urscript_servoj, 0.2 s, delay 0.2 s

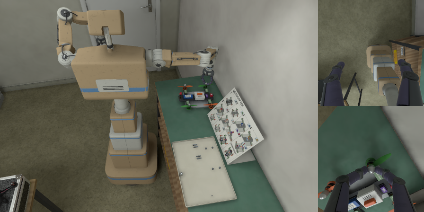R joints 21 85 -38 65 -73 2 -171, 224 -672 84, 0 0 -100, -52 -86 0, 14, tips 0 -15 146, 0 16 146. L joints 124 13 -118 100 -65 29 -94, 383 144 280, 0 0 -100, 0 -100 0, 126, tips 0 75 146, 0 -74 147. Torso joints 621. Base. Camera -1078 -286 1293, 66 0 -75, -1 -100 -1
servoj([0.3729, 1.4762, -0.6653, 1.1371, -1.2660, 0.0422, -2.9802]) # right
rq_move(227) # right
set_thumb([0.000, -0.015, 0.146]) # right
set_index([0.000, 0.016, 0.146]) # right
servoj([2.1719, 0.2185, -2.0508, 1.7534, -1.1334, 0.5102, -1.6351]) # left
rq_move(0) # left
set_thumb([0.000, 0.075, 0.146]) # left
set_index([0.000, -0.074, 0.147]) # left
set_torso([0.621])
set_base([0.000, 0.000, 0.0000])

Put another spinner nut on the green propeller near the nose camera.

servoj([0.3718, 1.4688, -0.6673, 1.1316, -1.2606, 0.0388, -2.9812]) # right
rq_move(255) # right
set_thumb([0.000, -0.007, 0.143]) # right
set_index([0.000, 0.004, 0.141]) # right
servoj([2.1716, 0.2155, -2.0507, 1.7505, -1.1338, 0.5115, -1.6351]) # left
set_base([0.000, 0.000, -0.0001])
